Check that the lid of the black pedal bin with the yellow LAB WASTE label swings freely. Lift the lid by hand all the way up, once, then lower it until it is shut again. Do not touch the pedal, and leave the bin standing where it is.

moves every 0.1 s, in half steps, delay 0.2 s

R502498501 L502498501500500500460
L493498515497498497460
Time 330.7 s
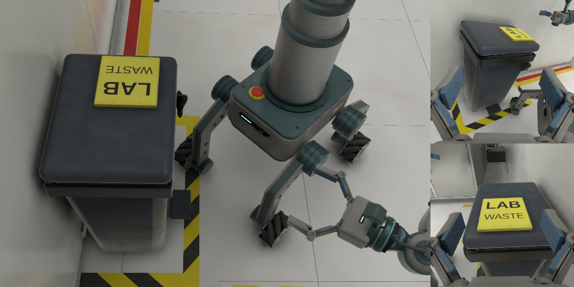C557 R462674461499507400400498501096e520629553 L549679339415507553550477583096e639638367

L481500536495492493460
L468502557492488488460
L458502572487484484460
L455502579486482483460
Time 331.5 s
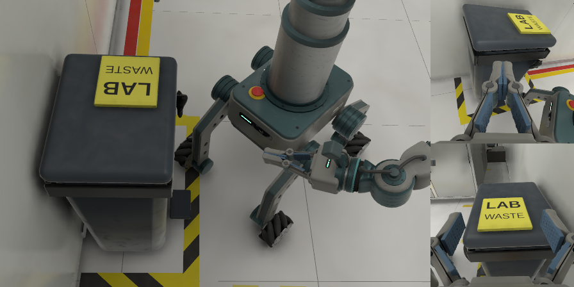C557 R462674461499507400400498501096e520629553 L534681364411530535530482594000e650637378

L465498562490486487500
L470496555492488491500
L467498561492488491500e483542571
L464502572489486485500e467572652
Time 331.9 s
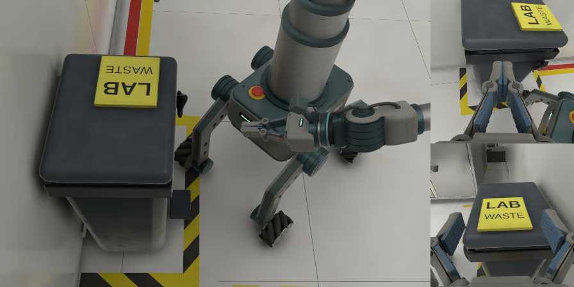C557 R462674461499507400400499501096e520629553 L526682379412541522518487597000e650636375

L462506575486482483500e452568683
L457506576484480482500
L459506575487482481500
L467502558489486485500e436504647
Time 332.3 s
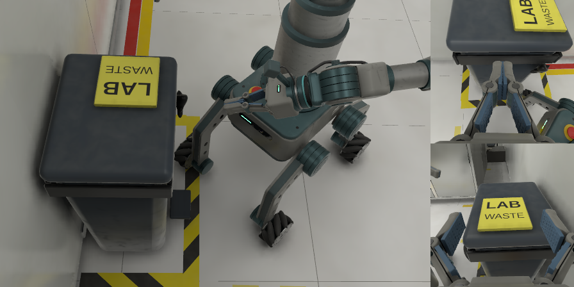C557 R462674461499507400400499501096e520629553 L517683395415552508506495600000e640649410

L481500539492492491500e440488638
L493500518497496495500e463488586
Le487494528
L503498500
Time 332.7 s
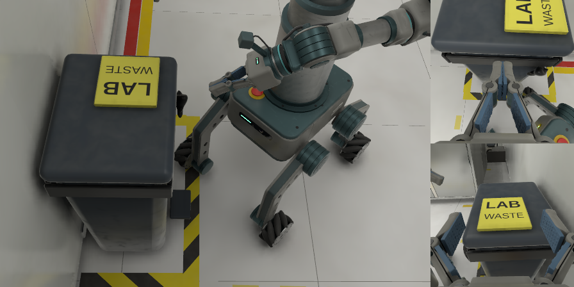C557 R462675462499507400400499501096e520629553 L511684404419559499498500600000e629648436

hold
hold
hold
L502496501
L503494500
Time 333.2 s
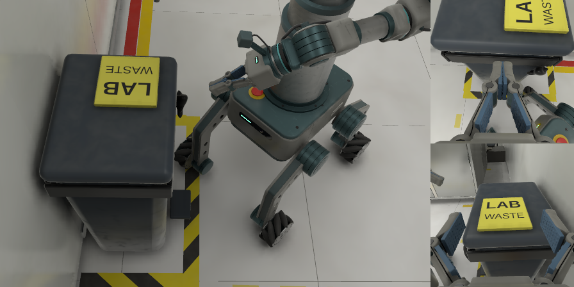C557 R462674461499507400400499501096e520629553 L511684404419559499498500600000e628648437

hold
hold
L489534494500516503500
L479572485500530503500
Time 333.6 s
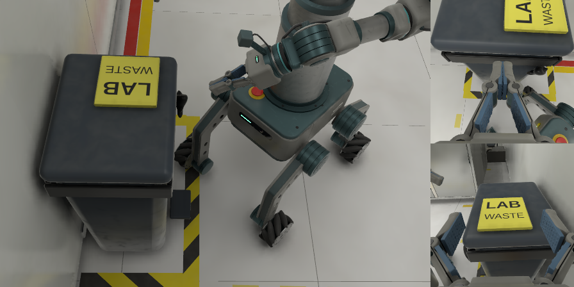C557 R462674461499507400400499501096e520629553 L512683404419559499498500600000e629648437

L476590475500536503500
R501496498 L476594475502534504500e472520365
L478590479502520501500e462512411
L479582491
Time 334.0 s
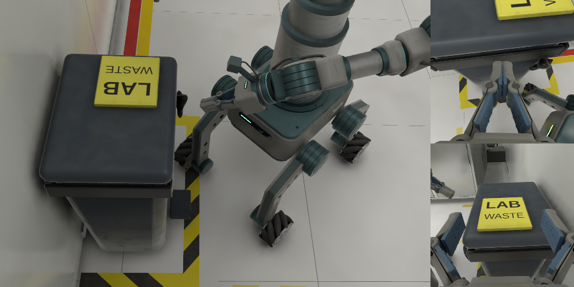C557 R462674461499507400400499501096e520629553 L506702400420557518522500597000e625654410

L476564498
L473546498
L472526500
L470512501
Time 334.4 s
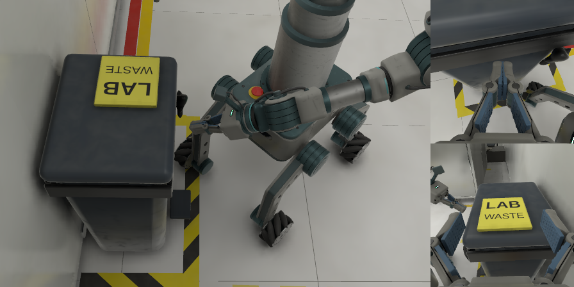C557 R462674461499507400400499501096e520629553 L501717399421557521525500597000e616656402

L473502501
L477496499
L483490499
L488488498
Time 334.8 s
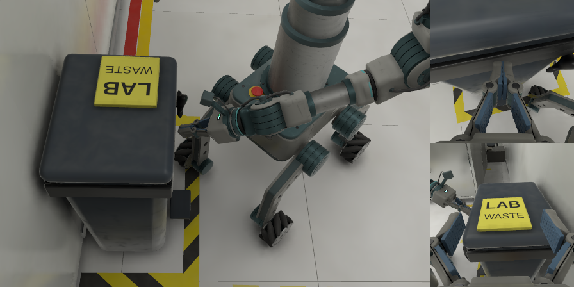C557 R462674461499507400400499501096e520629553 L494719399421557521525500597000e610656402

L492486501
L494486501
L497482500
L498480499
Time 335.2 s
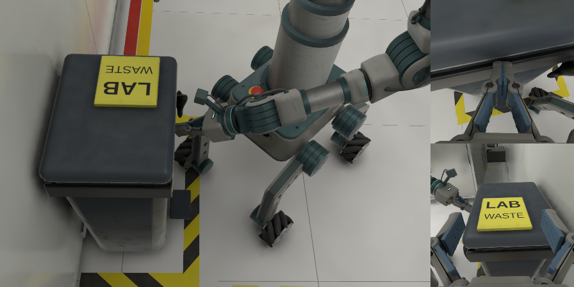C557 R462674461499507400400499501096e520629553 L492717399421558521525500597000e608656403

L500466500
L502450501
L499436502
L494426501498500499500
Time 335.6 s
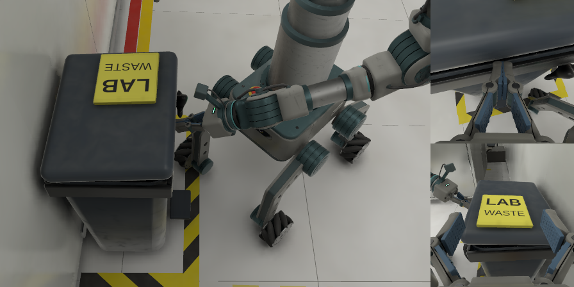C557 R462674461499507400400499501096e520629553 L493710399421558521525500597000e611656404

L487414500498500496500
L479406501499500494500
L467402502498502493500
L457400501498502493500
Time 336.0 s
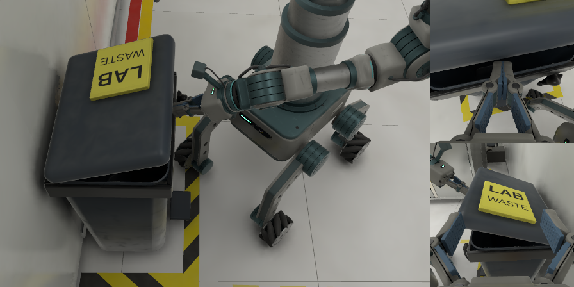C557 R462674461499507400400499501096e520629553 L490693399423560520525500597000e610656408

L450400500498500493500e427498504
L448406501498500493500e418494502
L442414501498500493500
L436422502499500494500e411484470
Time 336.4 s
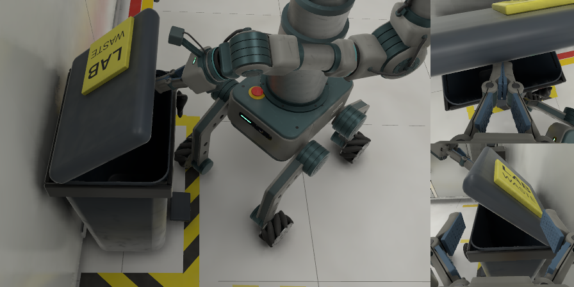C557 R462674461499507400400499501096e520629553 L480673399427565519525500597000e595656408

L436432502499500494500e417478447
L440444500499500494500e427474434
L448454501e439472442
L455466501e451472452
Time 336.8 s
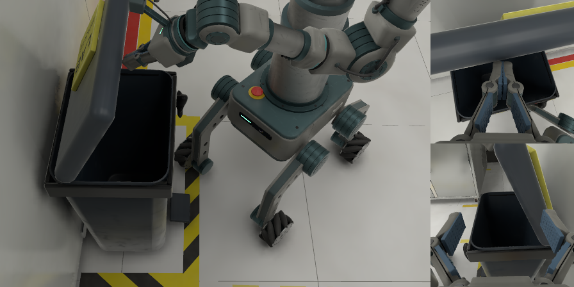C557 R462674461499507400400499501096e520629553 L466659399430569518525500597000e578651398

L463474501e462474458
L472480500e471478463
L480486499
L487490500
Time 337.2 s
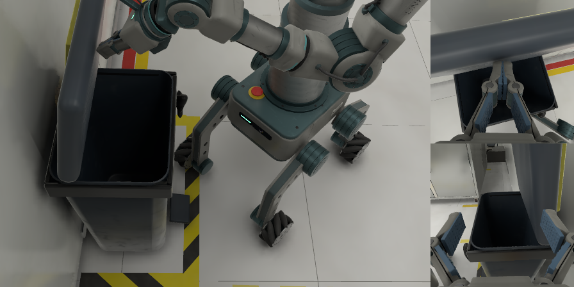C557 R462674461499507400400499501096e520629553 L457654399430570518525500597000e569646389

L494492501
hold
hold
hold
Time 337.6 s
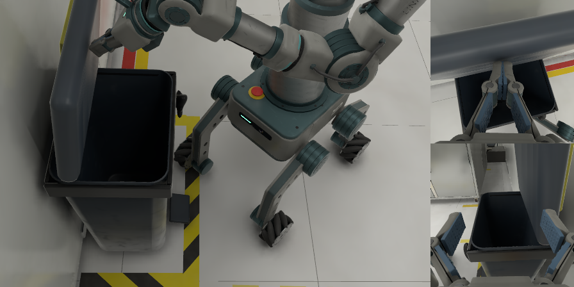C557 R462674461499507400400499501096e520629553 L455653399431570518525499597000e567645388

L513498500
L526504500
L538514501
L550524500
L558532499500500503500
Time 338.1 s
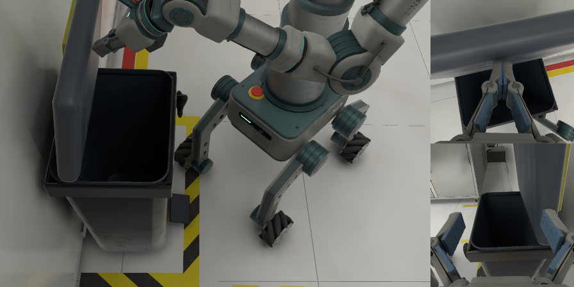C557 R462674461499507400400499501096e520629553 L459654399430569518525500597000e572647388

L564542498501500506500
L564552498501500506500
L565560500501502506500
L560568500502502507500
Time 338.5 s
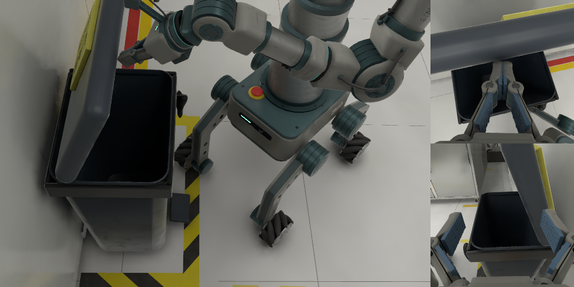C557 R462674461499507400400499501096e520629553 L471663399428567518525500597000e588652388

L555576499502500507500
L552582499502500507500
L547584500502500507500
L537582499502500507500
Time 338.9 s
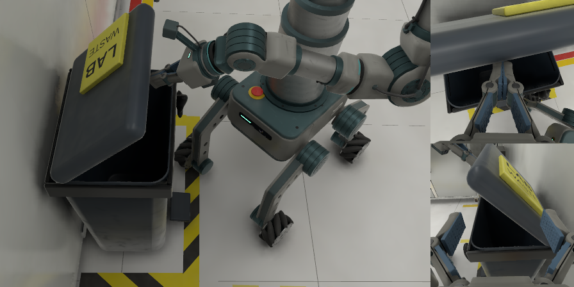C557 R462674461499507400400499501096e520629553 L484679399426564520526500597000e606654390

L530580499502500507500
L521574499502500507500
L516570500501500506500
L507562501
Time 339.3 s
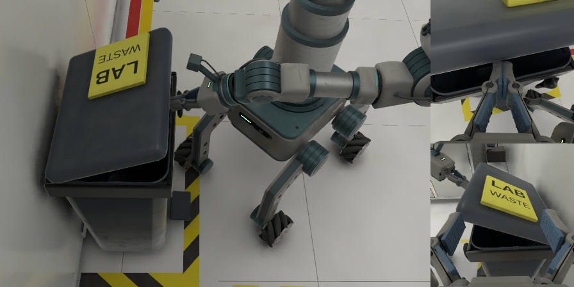C557 R462674461499507400400499501096e520629553 L491698399422559521526500597000e613654389

L503552500500500503500
L502542501
L500534500
L500526500
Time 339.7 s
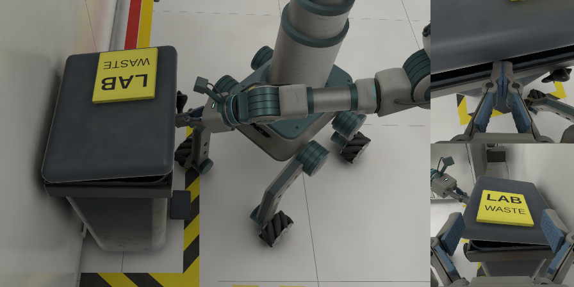C557 R462674461499507400400499501096e520629553 L492711399421557521526500597000e611654387

L500518500
L506512499
L513508500500500500540
L523504501500500500540
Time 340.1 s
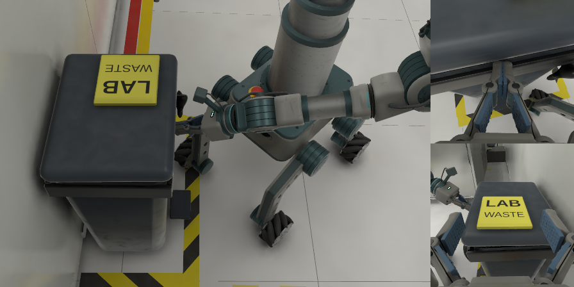C557 R462674461499507400400499501096e520629553 L492717399420557521526500597000e609653386

L536498501500500500540
L552492499499500494540
L564482498498500490540
L570464501496500489540
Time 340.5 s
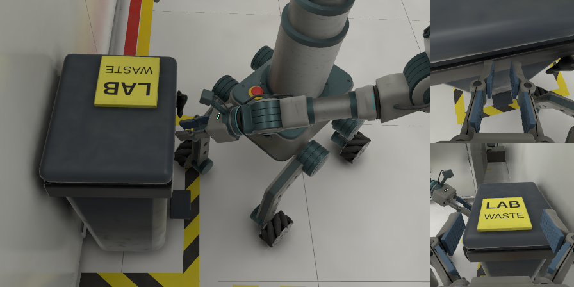C557 R462674461499507400400499501096e520629553 L498718399421558521526500597041e615653386

L568446499496500489532
L558442499498500490500
L541450500498500493500
L523470501498500496500
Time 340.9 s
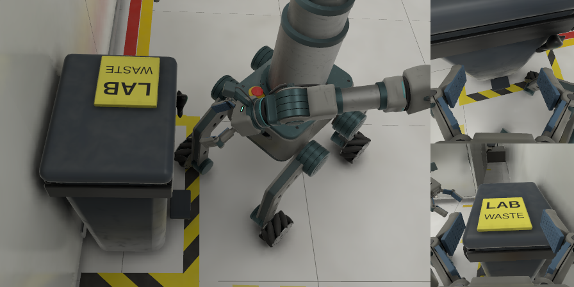C557 R462674461499507400400499501096e520629553 L513709399426565520526500597096e631651391

hold
hold
hold
hold
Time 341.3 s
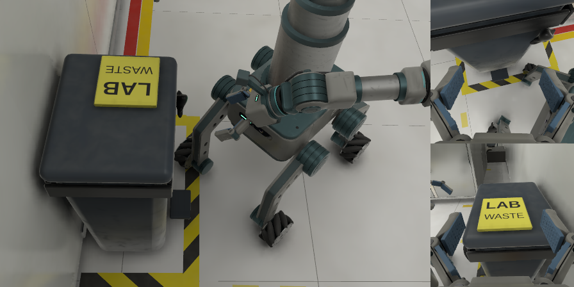C557 R462674461499507400400499501096e520629553 L517705399428567519526500597096e634650392

hold
hold
hold
hold
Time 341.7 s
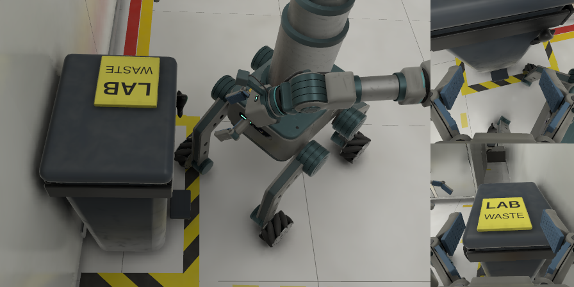C557 R462674461499507400400499501096e520629553 L517705399428567519526500597096e634650392

hold
hold
hold
hold
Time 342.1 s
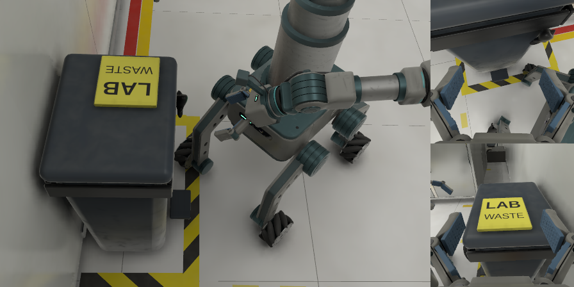C557 R462674461499507400400499501096e520629553 L517705399428567519526500597096e634650392

done
